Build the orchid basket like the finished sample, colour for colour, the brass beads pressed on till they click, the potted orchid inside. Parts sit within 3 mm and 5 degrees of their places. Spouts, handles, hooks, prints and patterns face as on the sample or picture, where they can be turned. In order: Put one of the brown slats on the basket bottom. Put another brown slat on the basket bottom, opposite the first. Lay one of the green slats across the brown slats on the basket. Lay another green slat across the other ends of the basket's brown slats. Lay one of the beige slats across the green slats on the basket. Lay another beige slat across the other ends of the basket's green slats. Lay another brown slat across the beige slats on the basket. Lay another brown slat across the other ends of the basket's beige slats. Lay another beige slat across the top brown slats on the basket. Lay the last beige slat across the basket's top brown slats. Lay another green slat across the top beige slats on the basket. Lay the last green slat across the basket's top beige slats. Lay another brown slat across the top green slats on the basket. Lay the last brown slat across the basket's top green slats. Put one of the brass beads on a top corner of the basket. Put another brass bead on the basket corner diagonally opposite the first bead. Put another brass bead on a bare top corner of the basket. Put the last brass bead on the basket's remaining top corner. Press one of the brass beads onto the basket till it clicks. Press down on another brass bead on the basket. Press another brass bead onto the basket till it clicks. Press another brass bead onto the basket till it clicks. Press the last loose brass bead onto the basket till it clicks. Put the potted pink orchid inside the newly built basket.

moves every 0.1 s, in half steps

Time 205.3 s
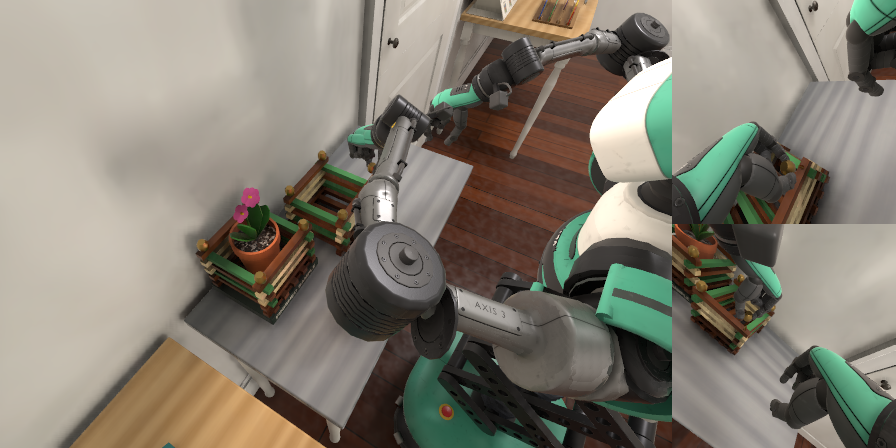C552 R559628413501600500409501540015t515526624i515568626m506543574r490540566l478539560e659588441 L520634397500600500544500410007t515470624i516440625m506455563r490457556l478458551e511577292

L504514514
L502508504
L500504500
hold
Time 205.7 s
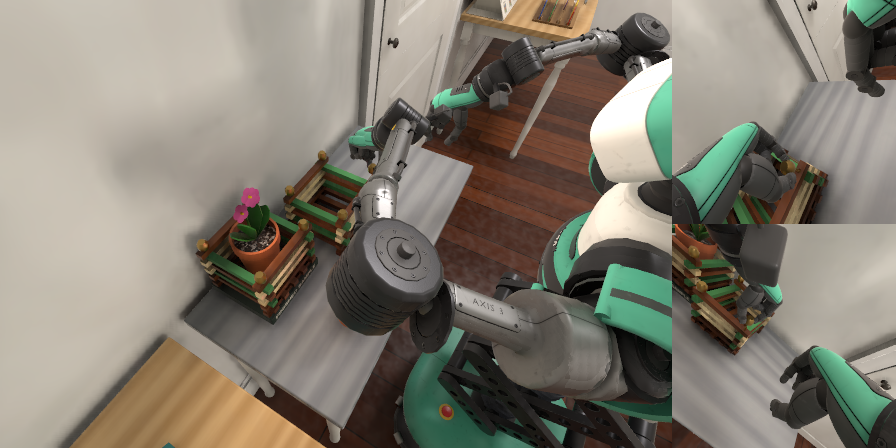C552 R559628413501600500409501540015t515526624i515568626m506543574r490540566l478539560e659588441 L520636399500600500544500410007t515470624i516440625m506455563r490457556l478458551e511578294

L500500500
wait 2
L501504502496500502500
L503508501494500501500
L503512501494500501500
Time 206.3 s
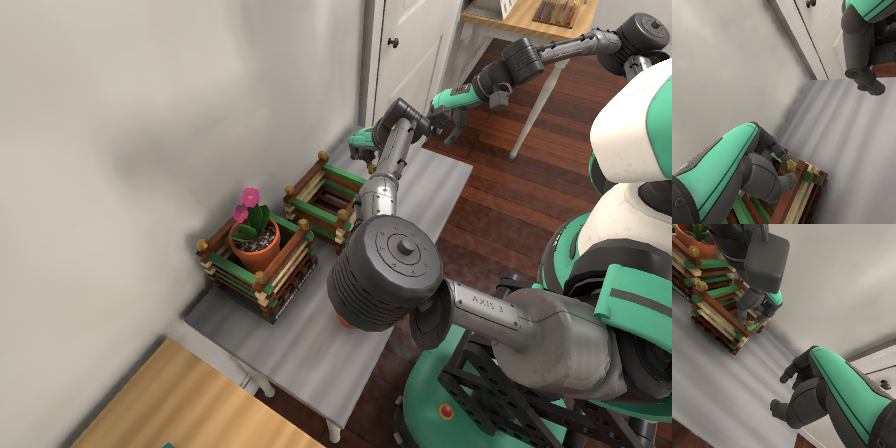C552 R559628413501600500409501540015t515526624i515568626m506543574r490540566l478539560e659588441 L521637399500600498544498410007t515470624i516440625m506455563r490457556l478458551e511578295

L500512500
L500514500
L500514500
L502514499
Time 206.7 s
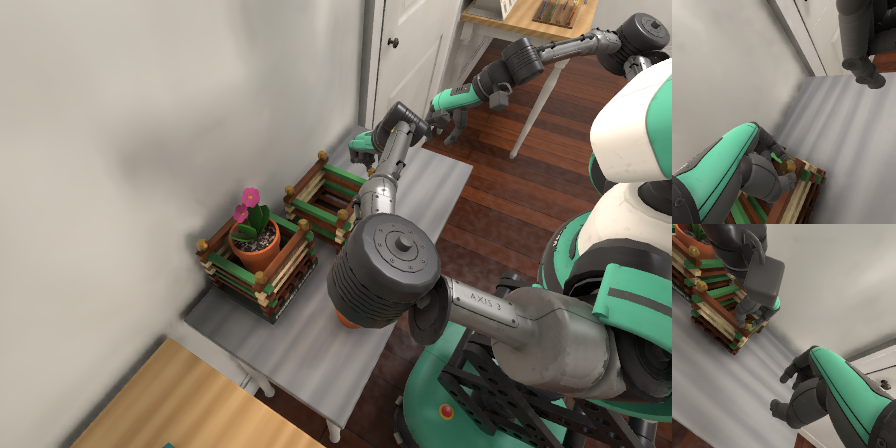C552 R559628413501600500409501540015t515526624i515568626m506543574r490540566l478539560e659588441 L521640399500600497544497410007t515470624i516440625m506455563r490457556l478458551e511579296

L500512500e500500500
L500508500e502494499
Le503494501
hold
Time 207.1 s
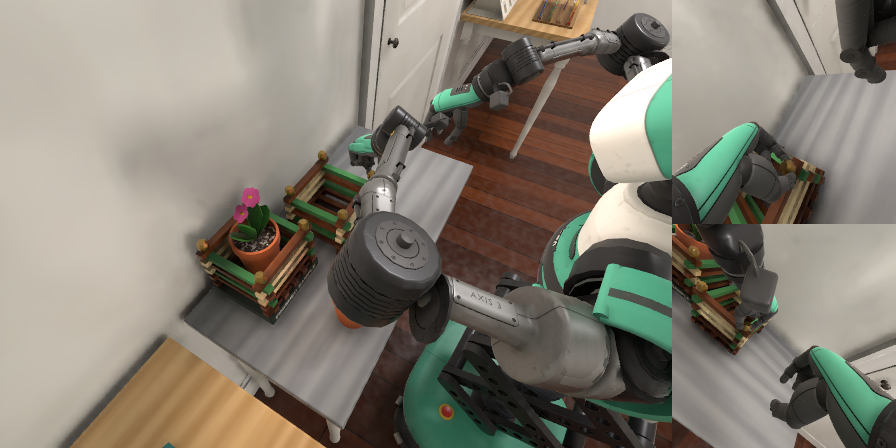C552 R559628413501600500409501540015t515526624i515568626m506543574r490540566l478539560e659588441 L521642399499600497544497410007t515470624i516440625m506455563r490457556l478458551e511579296

hold
R507498512 Lt502487496i502512496
R515498526 Lt501495499i501504499
R528498545 Lt500501500i500499500
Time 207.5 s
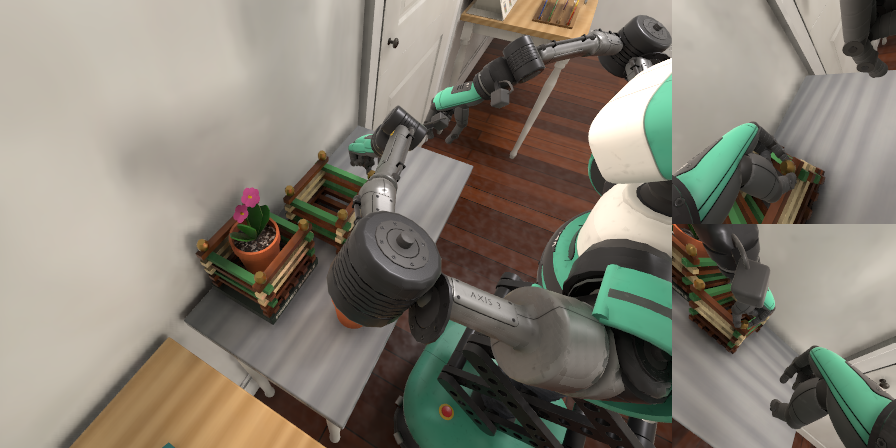C552 R561628415501600500409501540015t515526624i515568626m506543574r490540566l478539560e661589440 L521642399500600497544498410008t515470624i516440625m506455563r490457556l478458551e511578296

R538500558 Lt500501500i500499500
R541500565 Lt500502500i500498500
R537500562 L500498500t500502500i500498500
R529500547 L500486500t500503500i499497500
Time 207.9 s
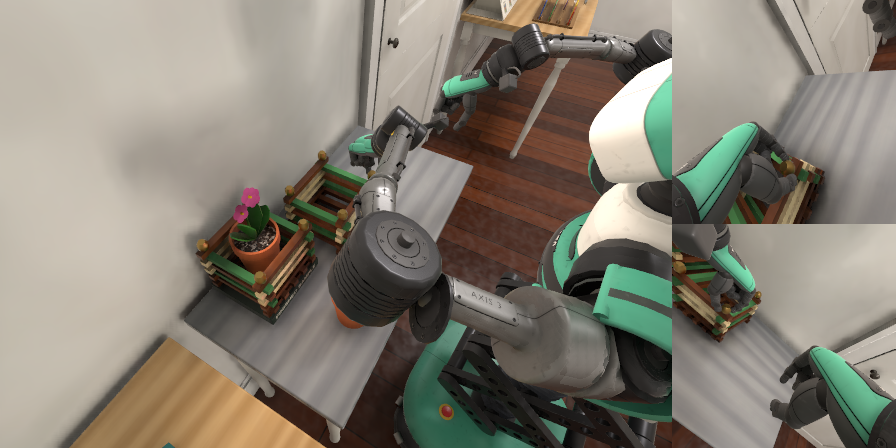C552 R567628427501600500408501540015t515526624i515568626m506543574r490540566l478539560e673595438 L521642399500600497544497410011t515472624i516437625m506455563r490457556l478458551e511579296

R519500529 L500474500i499496500m500500501r500501501l500501501
R510498513 L500468500t500501500m500502504r500502504l501502503
R504498505500500500500 L499470498m500501507l501502506
R500500500 L499480498i500499500m500500505r500501506l500501503
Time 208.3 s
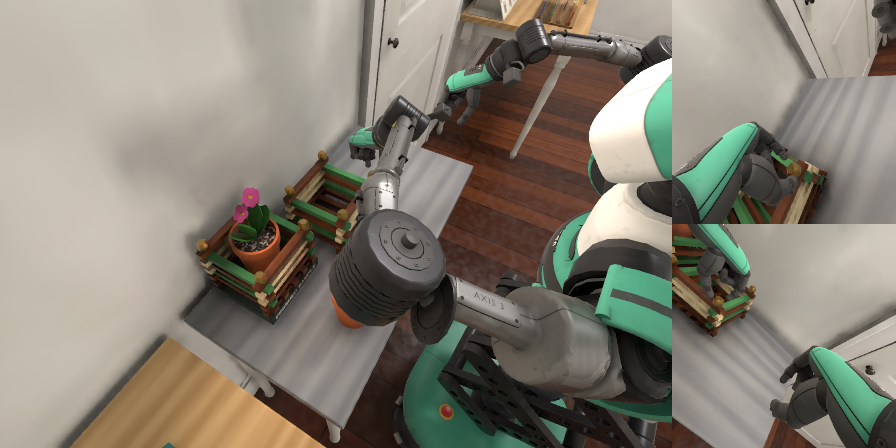C552 R571628432501600500408501540015t515526624i515568626m506543574r490540566l478539560e676597437 L521637399499600497544498410014t515474624i515433625m506456566r490459558l478459553e512577296

L500492500i500499500m500500503
Lm500500502l500500502
Lm500500502r500500502
L498498501t500498500i500503500m500500505r500501503l501501504
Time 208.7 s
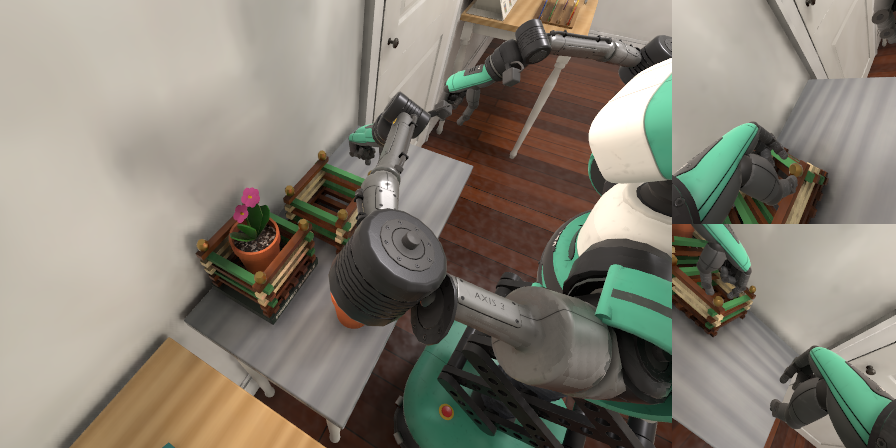C552 R571628432501600499408501540015t515526624i515568626m506543574r490540566l478539560e676597437 L521635399500600497544497410015t515474624i515432625m506457570r490459563l478460557e512577296

L492496506500498500500t500496500i500505500
L481492510500496500500t500496500i500505500
L465490519500488500500t500496500i500506500r500500501
L452492529503478501500t500497500i501506500
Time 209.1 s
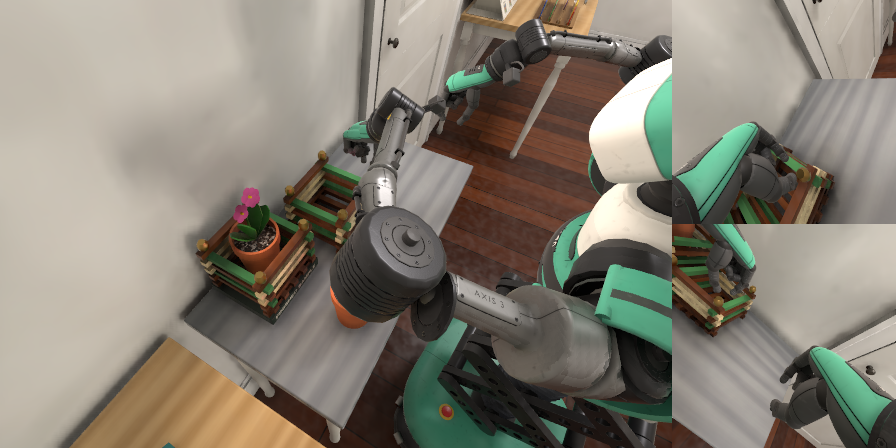C552 R571628432501600500408501540015t515526624i515568626m506543574r490540566l478539560e676597437 L516634401500600497548497412008t515470624i515437626m506457574r490460566l479461559e512577297

L440494537503470501500t500497500i501506500e511498537
L432494540503466501500t500497500i501506500e514498544
L429490541504464500500t500496500i501506500e515502546
L430494539504464500500t500496500i501506500e517506549
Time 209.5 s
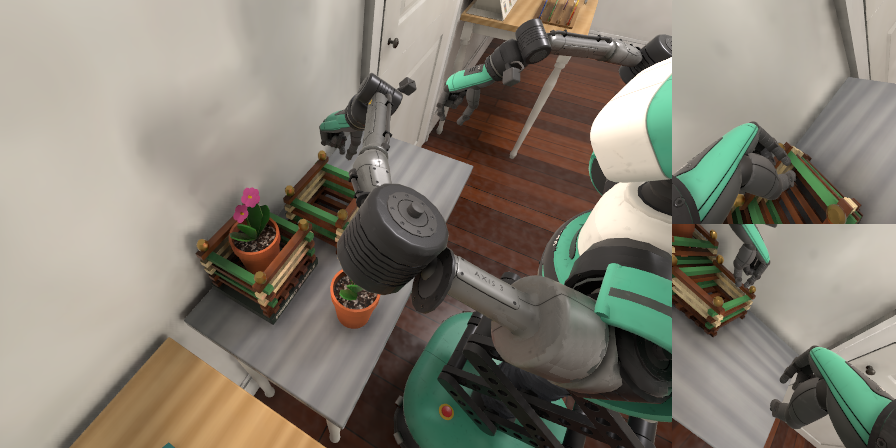C552 R571628432500600500408501540015t515526624i515568626m506543574r490540566l478539560e676597437 L503632409501600499567499426001t515466624i516444626m506457575r490460566l479461559e514577306

L435500536503468501500t500496500i500505499
L444504533502474504500t500496500
L462512523502484504500t500496500
L477520512t500496500
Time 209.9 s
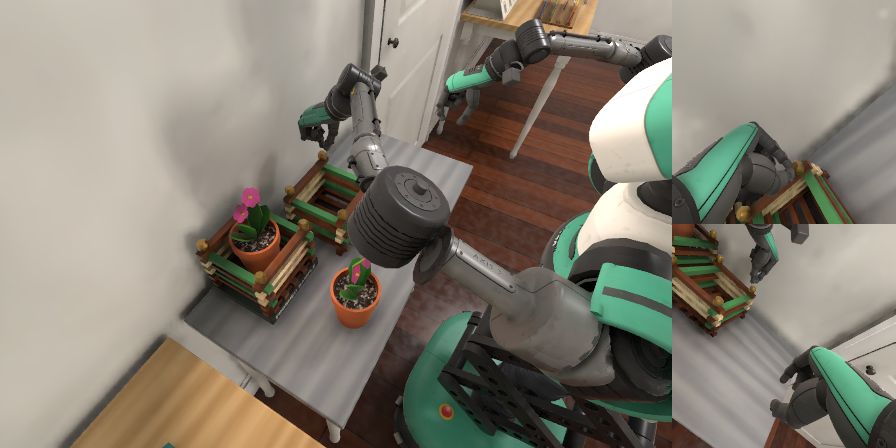C552 R571628432501600500408501540015t515526624i515568626m506543574r490540566l478539560e676597437 L492633415500600500579500439000t515463624i517449625m506457575r490460566l479461559e517580315

L491526504t500495500i500501500
L496528502t500499500i500501500
L502528499t500494498i501507498m500500499r500500499l500500499
L501530497t501492497i501509497m500500497r500500497l500500498
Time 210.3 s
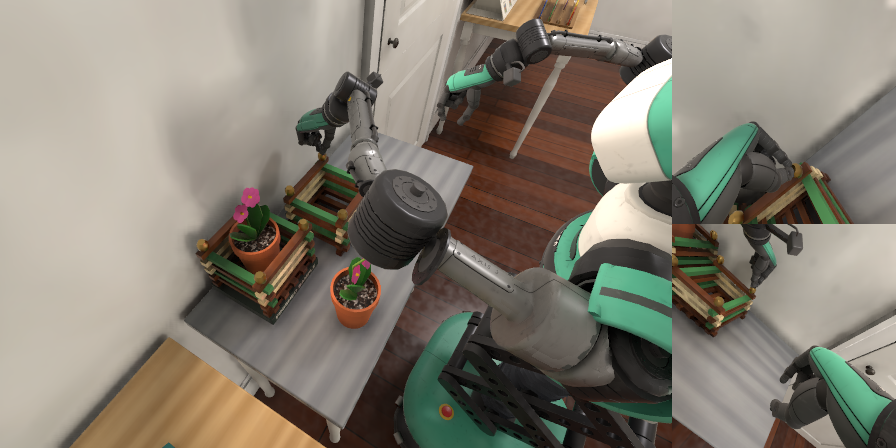C552 R571628432500600500408500540015t515526624i515568626m506543574r490540566l478539560e676597437 L490637416499600501580501440000t514461625i517448626m506457574r490460566l479461559e517582316

L498528501
L496524502m500500497r500500497l500499498
L496510502m500500497r500499498
L496494500l501499498
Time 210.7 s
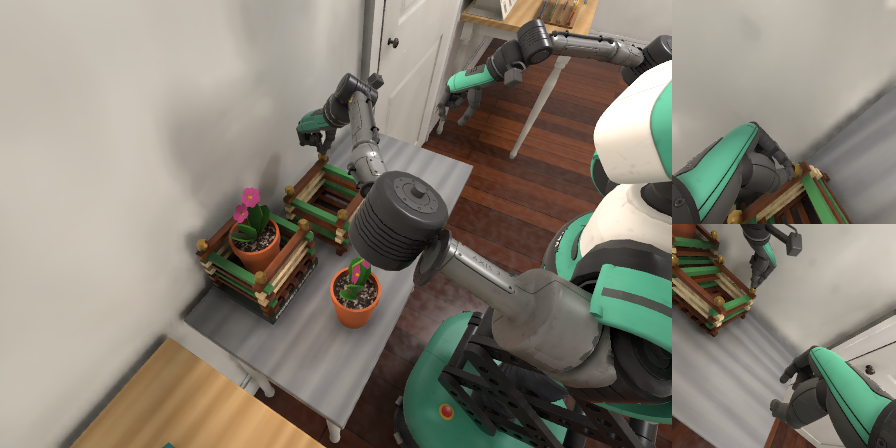C552 R571628432500600500408501540015t515526624i515568626m506543574r490540566l478539560e676597437 L490638416500600501580501440000t514460624i517449625m506457571r490460562l478460557e517583316

L493478494e501484493
L489464485e499478483
L479466461t501492497i501508497r500500499e489480463
L464478437t501490497i501509497m500500499l500500499e477486440
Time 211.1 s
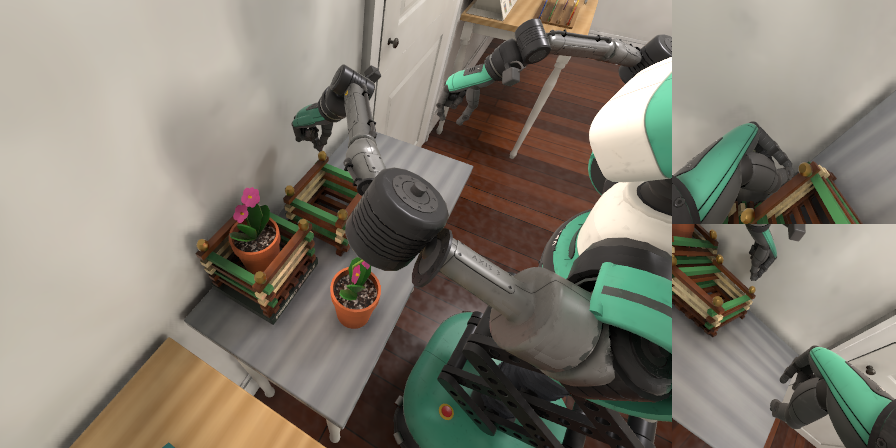C552 R571628432500600499408501540015t515526624i515568626m506543574r490540566l478539560e676597437 L487632413499600500580501440000t515460624i517450625m506457569r490459562l479460556e516579312

L450494419i502510496m500499498r500499498e470494426
L444496411t502488496i502511495l500500499e472496414
L447504412499500498500t502487496i502513495m500499498r499499498l500500499
L453506420t502486495i502513495m500500498l500500499
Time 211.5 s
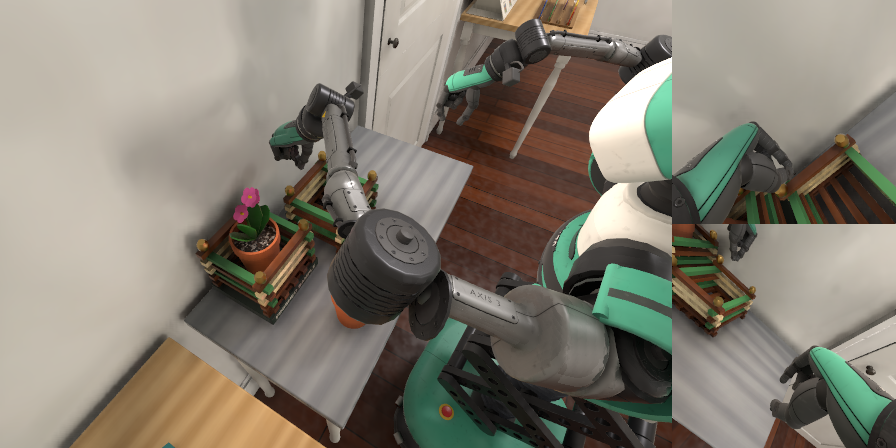C552 R571628432500600500408501540015t515526624i515568626m506543574r490540566l478539560e676597437 L477631395499600501580501440000t514459624i517450625m506456567r490458560l479460554e511579295

L467518442t501494498i501506498m500500497r500499497l500499498
L479524466t501497499i501504499m500500498r500499498
L491530484m500500501r500500501l501500500
L498530496
